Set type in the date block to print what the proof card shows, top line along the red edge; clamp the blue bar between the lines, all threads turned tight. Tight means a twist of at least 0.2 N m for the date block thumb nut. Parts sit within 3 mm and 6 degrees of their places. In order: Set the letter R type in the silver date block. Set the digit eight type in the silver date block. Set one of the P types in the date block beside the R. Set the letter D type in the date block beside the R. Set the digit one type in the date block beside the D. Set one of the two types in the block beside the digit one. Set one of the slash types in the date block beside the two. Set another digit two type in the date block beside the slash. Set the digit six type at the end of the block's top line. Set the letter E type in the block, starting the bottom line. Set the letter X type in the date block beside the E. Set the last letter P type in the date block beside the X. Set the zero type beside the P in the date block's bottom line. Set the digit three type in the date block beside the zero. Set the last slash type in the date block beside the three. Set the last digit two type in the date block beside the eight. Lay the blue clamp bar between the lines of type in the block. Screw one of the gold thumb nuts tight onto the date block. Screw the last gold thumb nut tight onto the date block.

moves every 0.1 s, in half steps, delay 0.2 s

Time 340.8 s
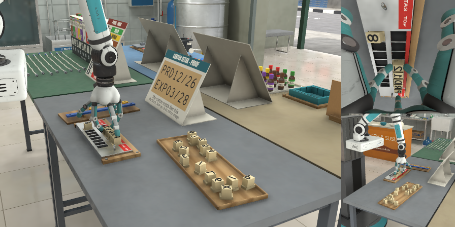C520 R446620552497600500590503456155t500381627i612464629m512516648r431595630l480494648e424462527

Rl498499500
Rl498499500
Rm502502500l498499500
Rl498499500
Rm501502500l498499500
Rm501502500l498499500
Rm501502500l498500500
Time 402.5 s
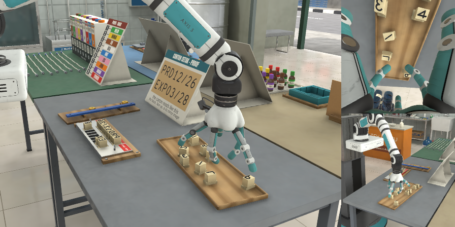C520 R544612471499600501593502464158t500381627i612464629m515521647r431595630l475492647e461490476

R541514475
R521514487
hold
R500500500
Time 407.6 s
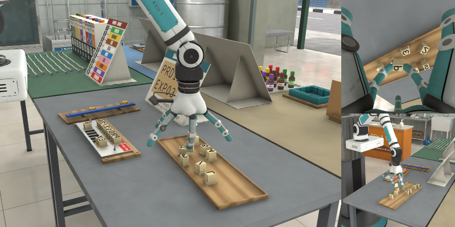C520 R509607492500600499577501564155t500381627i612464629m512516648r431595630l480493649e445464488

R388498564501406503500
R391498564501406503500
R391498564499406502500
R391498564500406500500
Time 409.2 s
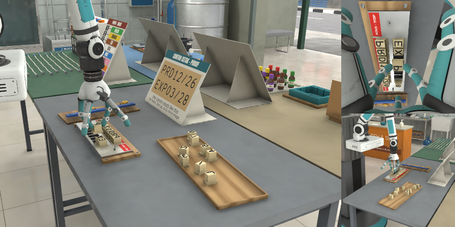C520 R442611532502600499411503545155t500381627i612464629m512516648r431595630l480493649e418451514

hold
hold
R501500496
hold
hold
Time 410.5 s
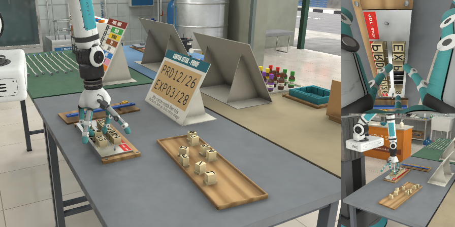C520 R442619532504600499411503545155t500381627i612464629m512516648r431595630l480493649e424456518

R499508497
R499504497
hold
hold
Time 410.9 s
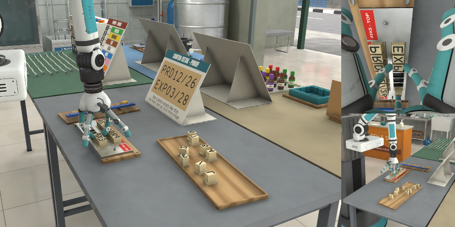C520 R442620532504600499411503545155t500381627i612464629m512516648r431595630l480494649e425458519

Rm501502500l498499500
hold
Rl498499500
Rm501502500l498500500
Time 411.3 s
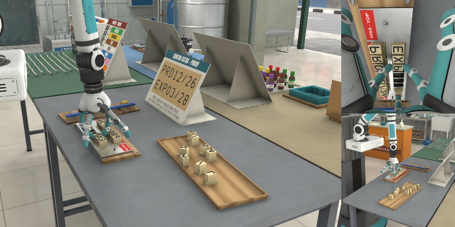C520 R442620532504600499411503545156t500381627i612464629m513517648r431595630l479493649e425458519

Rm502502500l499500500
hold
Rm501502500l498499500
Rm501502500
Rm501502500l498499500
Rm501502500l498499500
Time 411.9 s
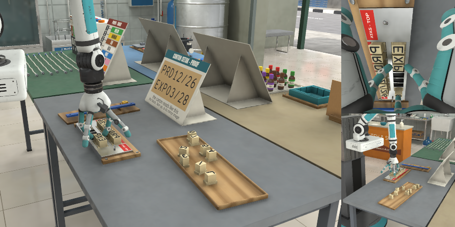C520 R442620532504600500411503545158t500381627i612464629m515521648r431595630l476492649e425458519

Rm501502500l498499500
Rl498499500
R499496497l498499500
R499486497m500500499
R504472498l498499500
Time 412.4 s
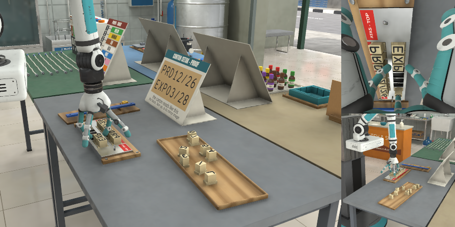C520 R442620532504600500411504545158t500381627i612464629m516522648r431595630l475492649e425458519

R522464500l498500500
R547464503m500499499
R580474506501502503500l500500499
R605484509
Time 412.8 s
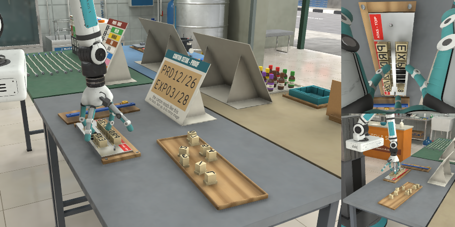C520 R450613532504600500411503545158t500381627i612464629m516522647r431595630l473491649e422453514

R619492511500502500500
R620496512500504500500l501500499
R619498511
R620498509500502500500
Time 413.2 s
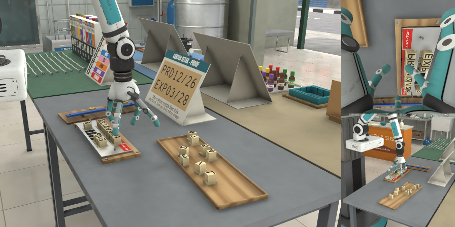C520 R472611535502600500412502547158t500381627i612464629m516521647r431595630l474491648e431458511

R620498509500504500500
R619498511500504500500
R614500510500502500500
R608504508500502500500
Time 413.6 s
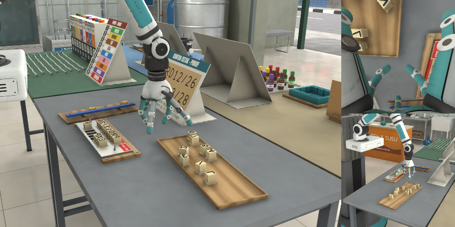C520 R499611538501600500413501549158t500381627i612464629m516521647r431595630l475492647e442468511

R592508507500504500500
R572512505
R544514503501502498500
R520514499
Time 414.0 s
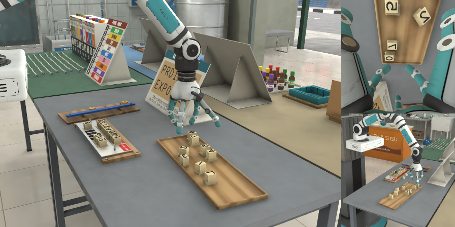C520 R519614540499600499414500551158t500381627i612464629m516521647r431595630l475492647e451481511

R506506499
hold
R499498497
hold
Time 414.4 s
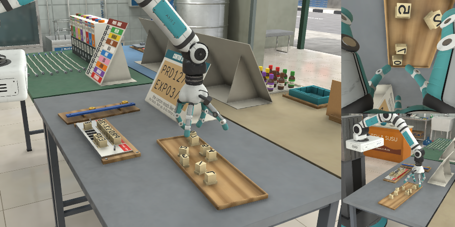C520 R522615540500600500414500551158t500381627i612464629m516521647r431595630l475492647e453484511

hold
hold
R499516497
R501530498
R501530498
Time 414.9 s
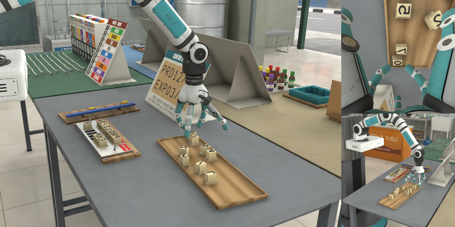C520 R522617540500600500414500551158t500381627i612464629m516521647r431595630l475492647e453485511

R501520498
hold
hold
hold
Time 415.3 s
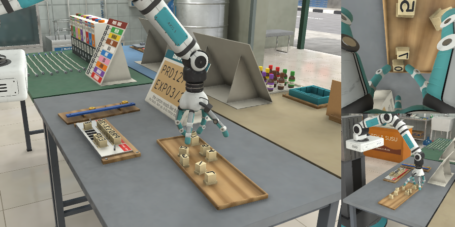C520 R523622540500600500414500551158t500381627i612464629m516521647r431595630l475492647e455488512

hold
Rm498498500l502501500
hold
Rl502501500
Rm498498500l502501500
Rl502501500
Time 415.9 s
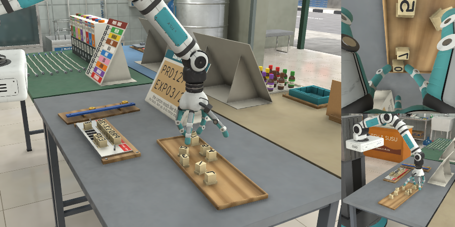C520 R523622540500600500414500551157t500381627i612464629m514519647r431595630l477493647e455488512

Rm499498500l502501500
Rm499498500l502501500
Rm499498500l502501500
Rm498498500l502500500
Rl502500500
Rm498498500l502500500
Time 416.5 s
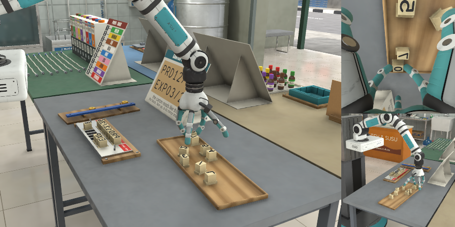C520 R523622540500600500414500551155t500381627i612464629m512517647r431595630l479493647e455488512

Rl502501500
hold
Rl502501500
Rm498498500
R499486497
R499470497l502501500
R497452498
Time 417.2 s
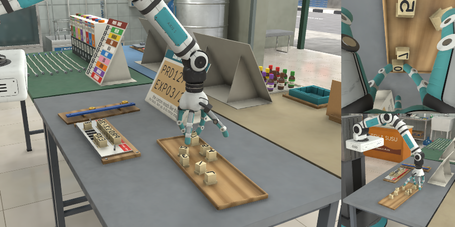C520 R523621540500600500414500551155t500381627i612464629m512516648r431595630l480493648e455488512

R491440499
R466448496
R437462496
R409476496
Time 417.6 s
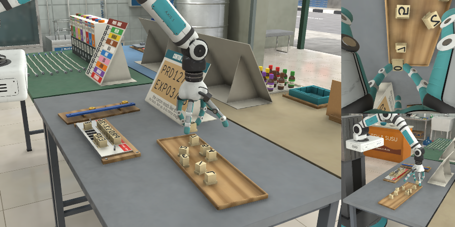C520 R518610540501600500414501551155t500381627i612464629m512516649r431595630l479493649e450479510

R387486496500498500500
R377494496500496500500
R375496495500496500500
R378498494500496500500
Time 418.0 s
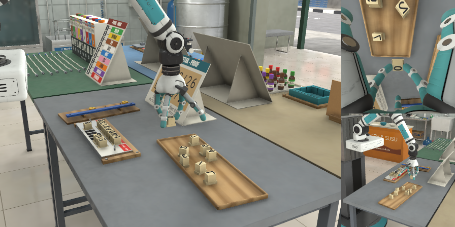C520 R497607539501600500413501550155t500381627i612464629m512516649r431595630l480493649e439465511

R378500494499496502500
R378500494499496502500
R378498494500496500500
R381500494500496500500
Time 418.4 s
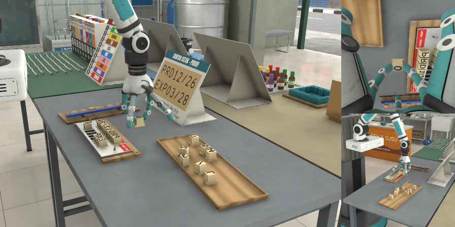C520 R470607539502600499412502547155t500381627i612464629m512516649r431595630l480493649e427456512

R386502493
R404508495500498500500
R427512497500496500500
R453514497
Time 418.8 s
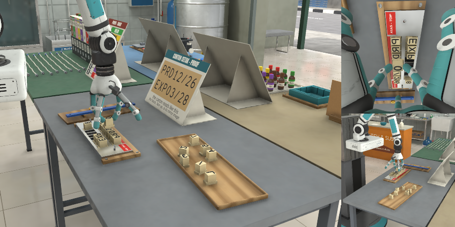C520 R446608538503600499411503545155t500381627i612464629m512516649r431595630l480493649e417451514

R475514498
hold
hold
R499498497
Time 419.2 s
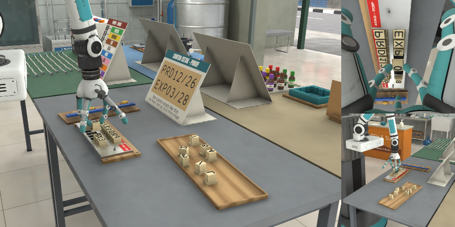C520 R439611538502600499410503544155t500381627i612464629m512516649r431595630l480493649e416451517

hold
hold
R498512496500502500500
R499526494499506502500
R499528494
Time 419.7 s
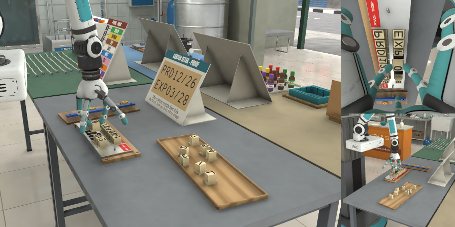C520 R439612538502600499410503544155t500381627i612464629m512516649r431595630l480493649e417452517

R499520497
R500514500503500499500
R499510497
R499506497
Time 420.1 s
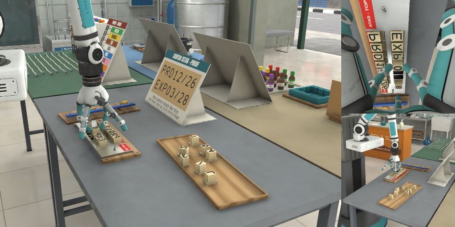C520 R439617537501600498412502547155t500381627i612464629m512516649r431595630l480493649e421456521

R499506497
R498508499
R498508499
hold
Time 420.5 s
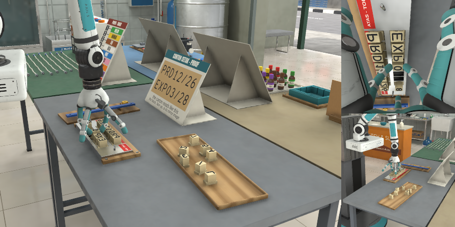C520 R439619537501600499412502547155t500381627i612464629m512516649r431595630l480493649e422458522

R499500497
hold
hold
Rm501502500l497499500
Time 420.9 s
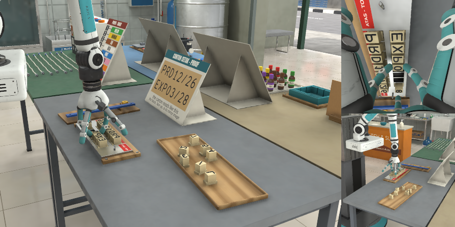C520 R439620537501600499412502547155t500381627i612464629m512516649r431595630l480493649e423458522

Rl498499500
Rl498499500
Rm501502500
Rm502502500l498500500
Rl498499500
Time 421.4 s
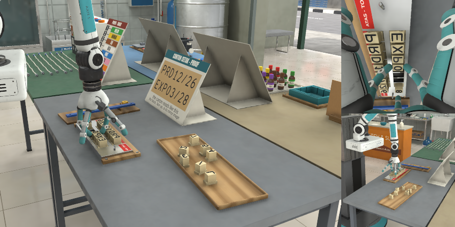C520 R439620537501600499412502547156t500381627i612464629m513518649r431595630l478492649e423458522

Rm501502500
Rm501502500l498499500
Rm501502500l498500500
Rl497500500
hold
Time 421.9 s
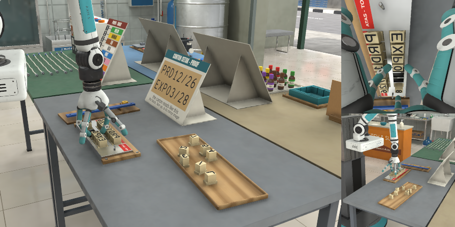C520 R439620537501600499412502547158t500381627i612464629m515520648r431595630l476492648e423458522

Rm500501499l497500500
Rm500500499
R499496497l498499500
R499484497l498498500
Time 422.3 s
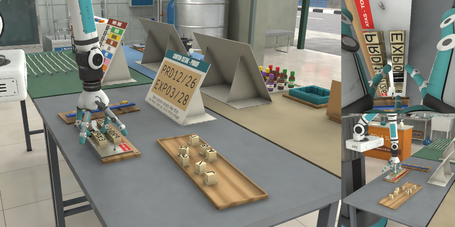C520 R439620537501600499412502547158t500381627i612464629m515521648r431595630l475493648e423458522

R503472495500502500500l500498500
R520464485500510500500l501500499
R545464470500518500500m500500499
R575474454500536500500
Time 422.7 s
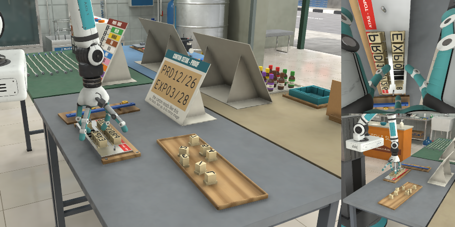C520 R443614535501600499414502551158t500381627i612464629m515521648r431595630l475491647e421454518

R595484442500552500500
R605492434500564500500
R608498433500570500500
R607500435500574500500
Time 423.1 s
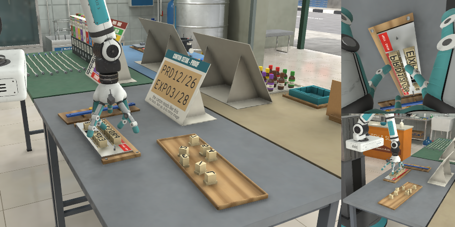C520 R461611525501600499436501577158t500381627i612464629m515521647r431595630l475492647e428454507

R607498435500574500500
R607498432498574499500
R607500432498574499500
R604502436500574500500
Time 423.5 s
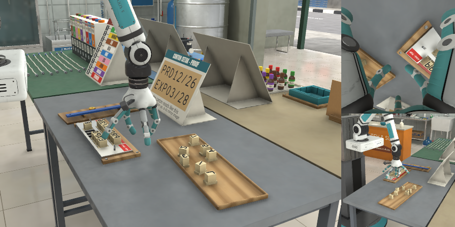C520 R485611511499600500487500599158t500381627i612464629m515521647r431595630l475492647e438459497

R599504439501572498500
R584508448499564497500
R564512459499554497500
R539514475498540499500
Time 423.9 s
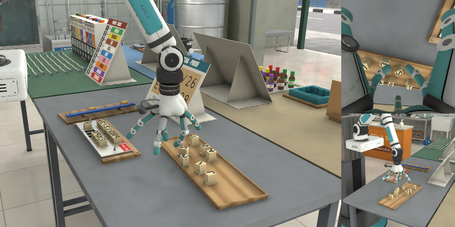C520 R506613498499600500540500592158t500381627i612464629m515521647r431595630l475492647e447467490

R519514486498524499500
R506508495501510498500
hold
hold
